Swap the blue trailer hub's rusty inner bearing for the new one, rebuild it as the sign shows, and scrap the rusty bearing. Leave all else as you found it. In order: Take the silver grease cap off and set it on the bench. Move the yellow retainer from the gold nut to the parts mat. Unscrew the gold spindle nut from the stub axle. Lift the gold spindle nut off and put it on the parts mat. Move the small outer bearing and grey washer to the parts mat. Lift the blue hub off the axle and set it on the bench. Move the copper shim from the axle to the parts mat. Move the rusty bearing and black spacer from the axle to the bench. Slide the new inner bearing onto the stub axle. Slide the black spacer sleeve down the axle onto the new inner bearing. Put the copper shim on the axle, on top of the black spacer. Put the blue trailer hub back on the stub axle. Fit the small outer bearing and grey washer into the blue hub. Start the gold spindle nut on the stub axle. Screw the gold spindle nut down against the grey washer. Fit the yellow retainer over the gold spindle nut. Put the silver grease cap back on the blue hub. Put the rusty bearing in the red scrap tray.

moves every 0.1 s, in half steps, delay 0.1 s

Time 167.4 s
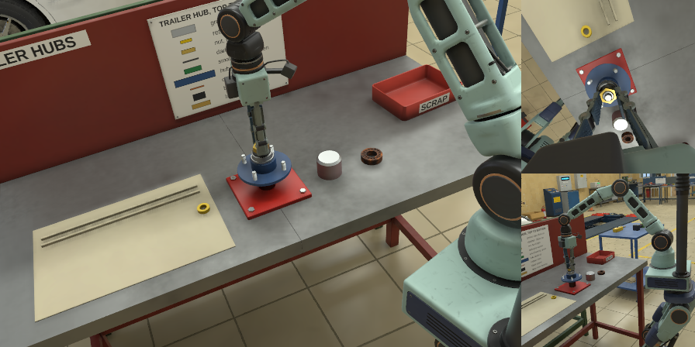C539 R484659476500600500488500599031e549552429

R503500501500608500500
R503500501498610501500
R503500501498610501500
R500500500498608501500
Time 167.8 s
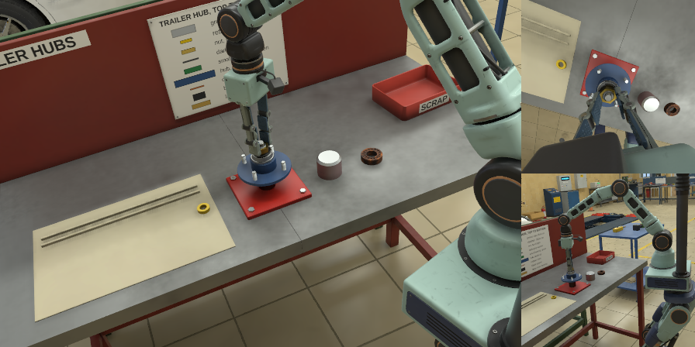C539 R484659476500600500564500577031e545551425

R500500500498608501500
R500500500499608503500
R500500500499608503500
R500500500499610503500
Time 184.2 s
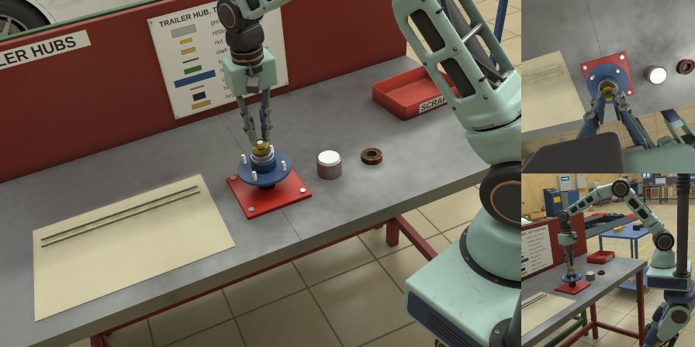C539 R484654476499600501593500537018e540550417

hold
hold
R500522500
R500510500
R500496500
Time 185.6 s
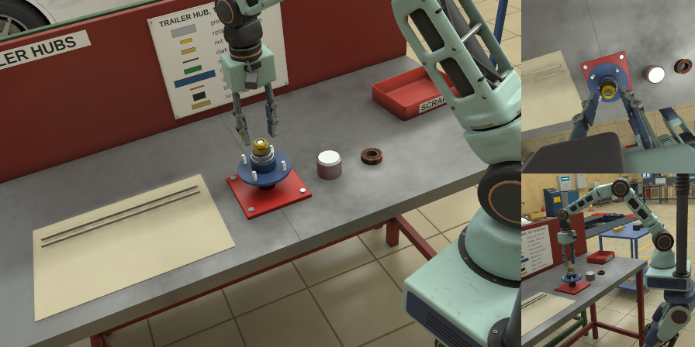C539 R484652476500600500593500537050e540550416

R500518500500500500460
R500506500500500500460
R500500500500500500460
R500500500500500500469
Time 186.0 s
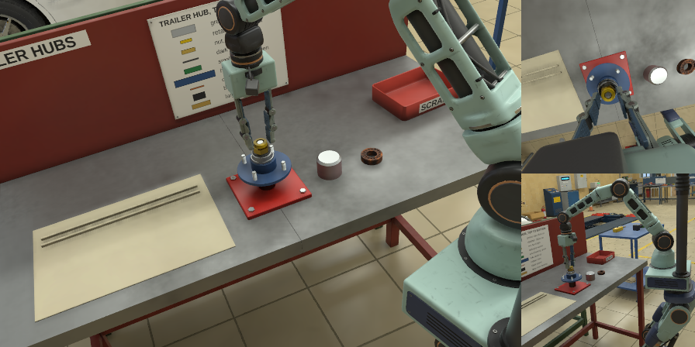C539 R484655476500600500593500537031e540550417

hold
hold
hold
hold
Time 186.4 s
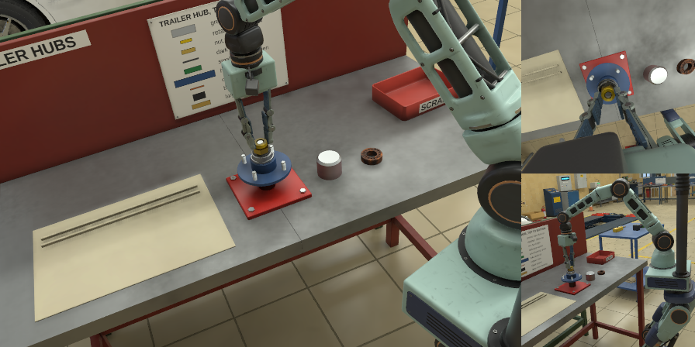C539 R484655476500600500593500537028e540550417

hold
hold
R500498500
hold
hold
hold
R500498500500500500521
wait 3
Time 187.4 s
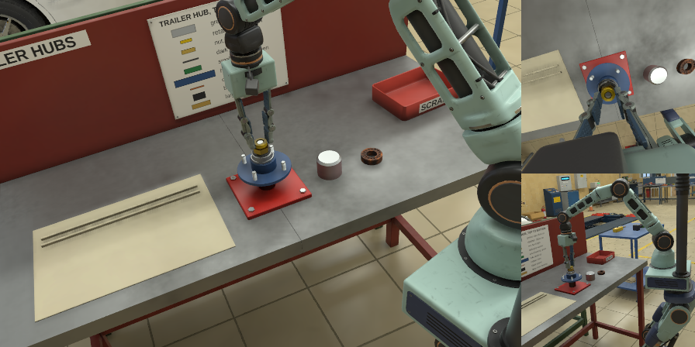C539 R484655476500600500593499537034e540550417

hold
hold
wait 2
R500486500500500500530
R505472502
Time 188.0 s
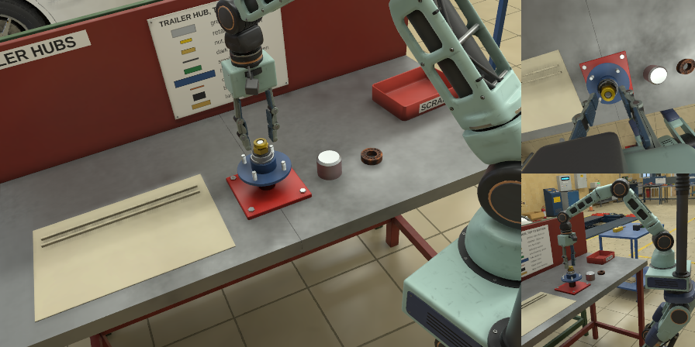C539 R484655476500600500593500537050e540550417

R521458506
R543454510
R571470519
R594494524
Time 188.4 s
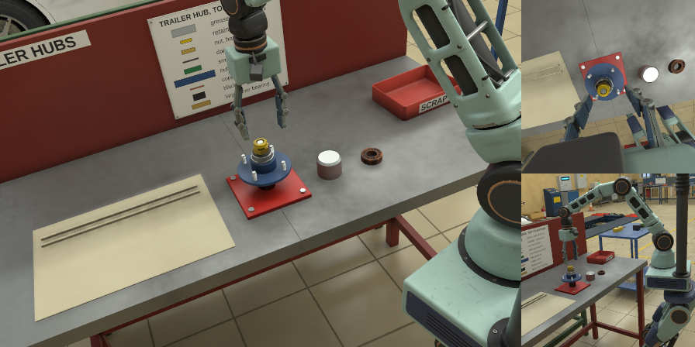C539 R489647477500600500593500537080e544547415

R598520524
R591538523
R582556522
R574568520
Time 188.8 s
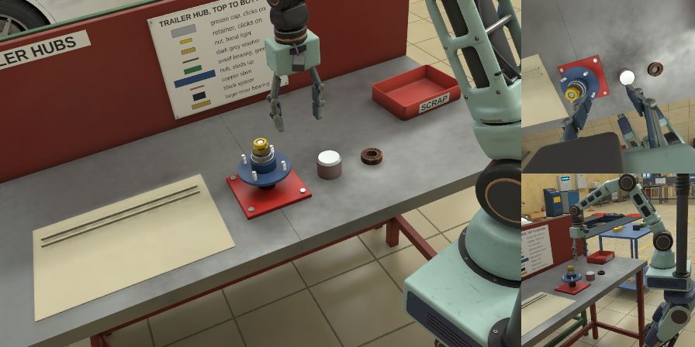C539 R509650481500600500593500537080e553543415

R556580515
R536578509
R520562504
R507538501
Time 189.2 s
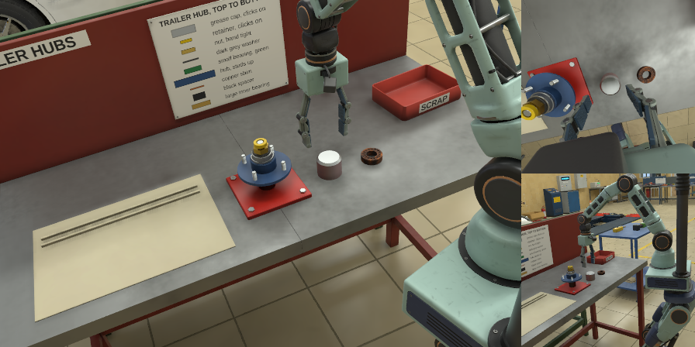C539 R521666485500600500593500537080e553546421

R502518499
R500506500
hold
hold
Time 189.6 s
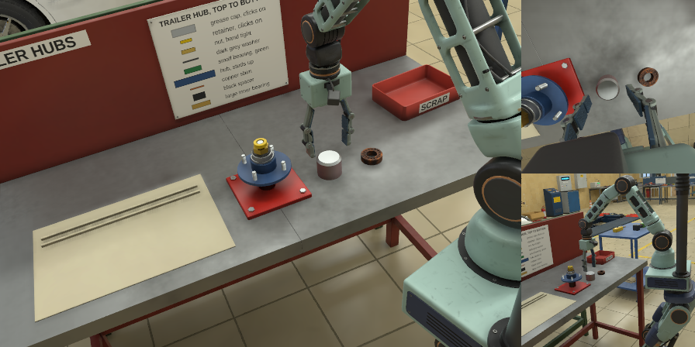C539 R522672485500600500593500537080e552547423

R499508498
R501520497
R499538498
R500550500
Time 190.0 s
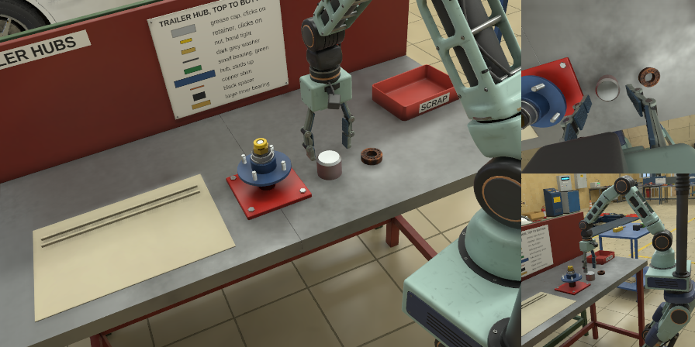C539 R522674484500600500593500537079e552548423

R500548500
R500536500
R500520500
R500510500
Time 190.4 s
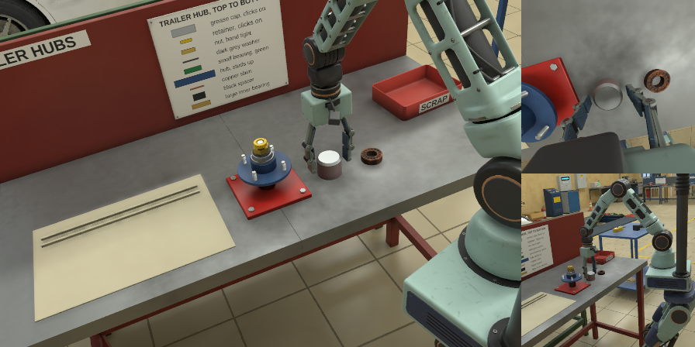C539 R522684484500600500593500537080e549551428

hold
hold
R500500500500500500460
R500500500500500500460
R500500500500500500460
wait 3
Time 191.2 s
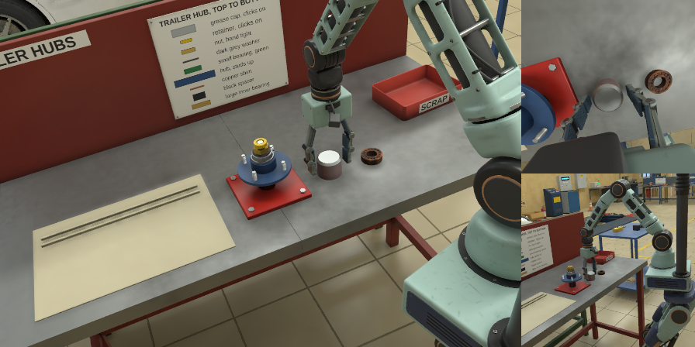C539 R522684484500600500593500537079e548552428

R500500500500500500460
R500500500500500500460
R500500500500500500490
R500500500500500500490
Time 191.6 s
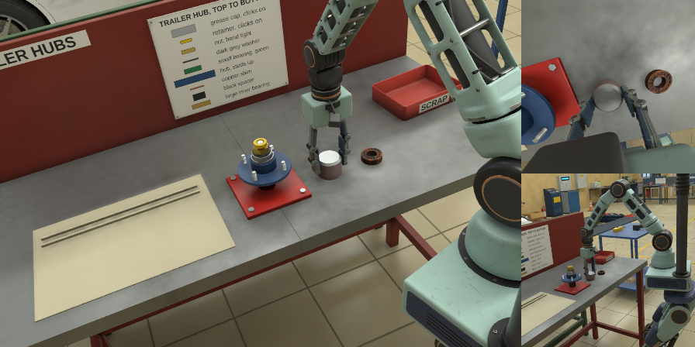C539 R522684484500600500593500537058e548552428

R500500500500500500490
hold
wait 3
R500484500
R500466500
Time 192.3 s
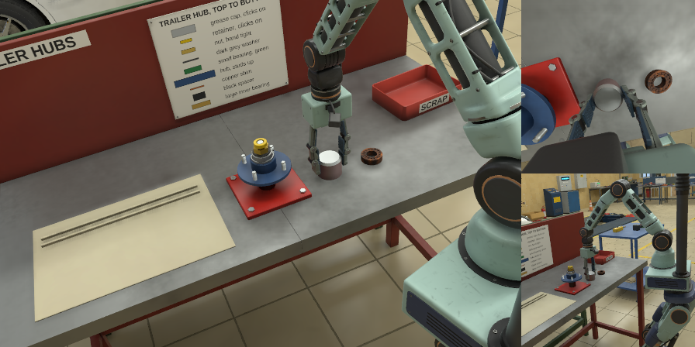C539 R522684484500600500593500537058e548552428

R497436499
R492414497
R477402493
R460402491
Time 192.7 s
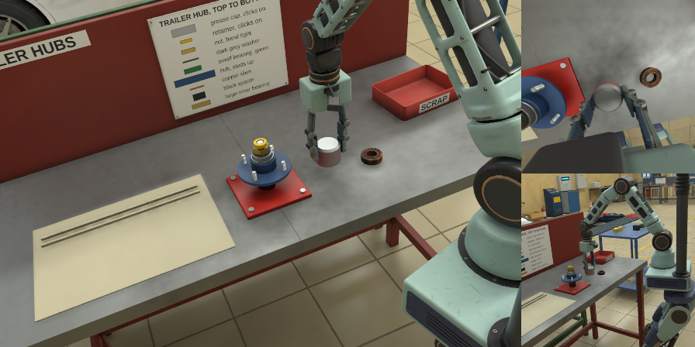C539 R522672484500600500593500537058e552547422

R445410487
R434416483
R424424481
R417434480
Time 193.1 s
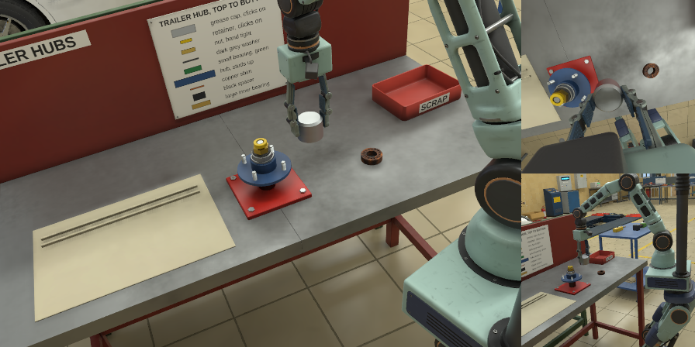C539 R511652482500600500593500536058e553543415

R409448477
R406464476
R424496481
R447526488
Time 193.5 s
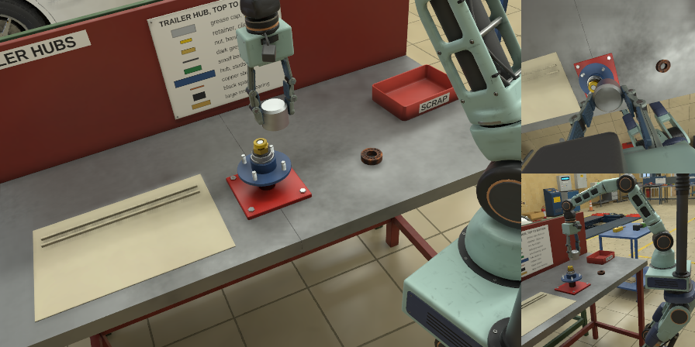C539 R492640477501600500593499536058e547545414

R473536495
R490532498
R500520500
hold
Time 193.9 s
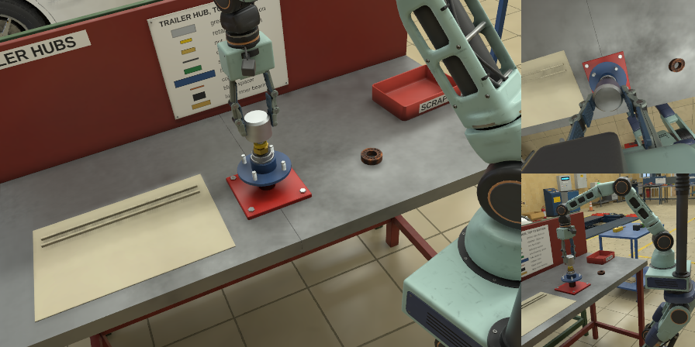C539 R484646475501600500593499537058e542548416

hold
hold
hold
R502512499
R502526499
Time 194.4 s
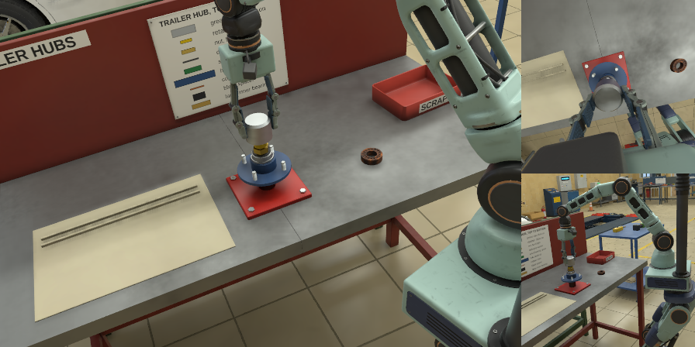C539 R484647475500600500593500537058e542548416

R500536500
R500538500
R500538500
R500534500
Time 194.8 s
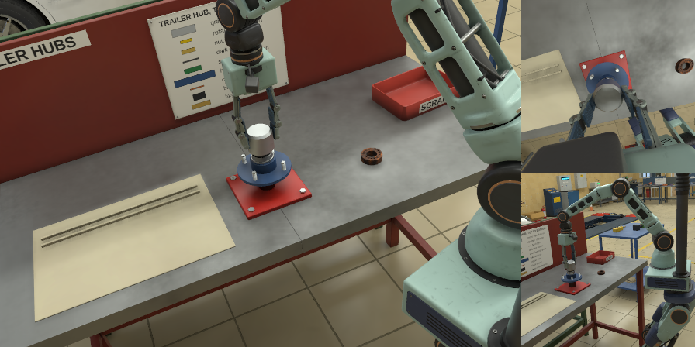C539 R484655475501600500593499537058e541550417

R500526500
R500516500
hold
hold
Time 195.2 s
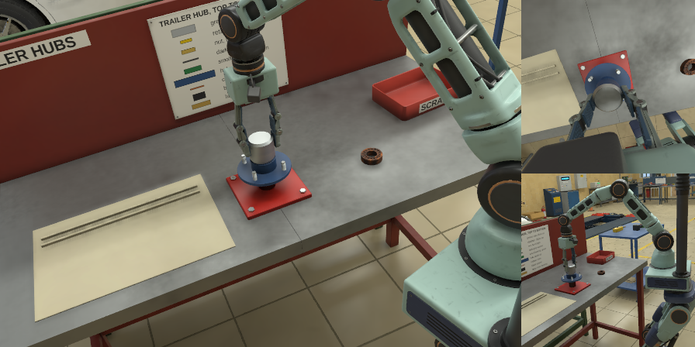C539 R484659475500600500593500537058e539551418

R497506499
R496506500
R495506498
R496504495
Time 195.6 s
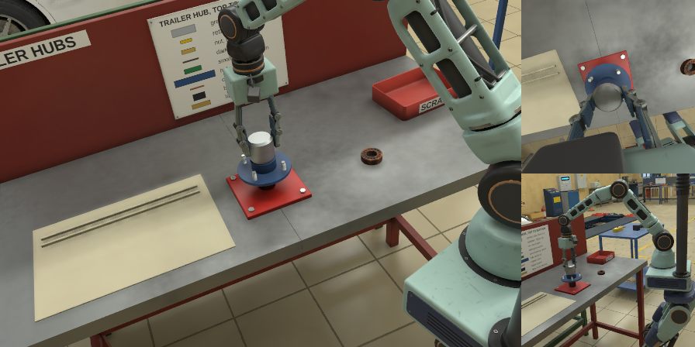C539 R484660475500600500593500537058e539551418

R498500496
R500502496
R503502496
R505500496
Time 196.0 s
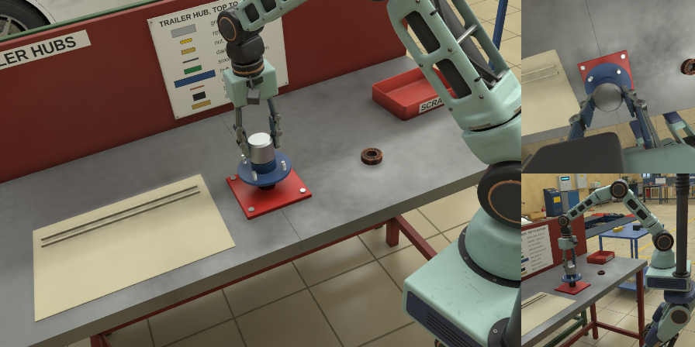C539 R484660475500600501593499537058e539551418

R506500499
hold
R505500502
R504500505
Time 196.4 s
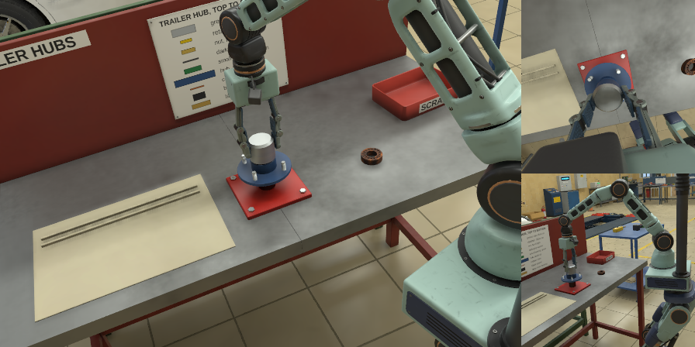C539 R485660475500600500593500537058e540551418

hold
R503500505
R500502504
R498502505
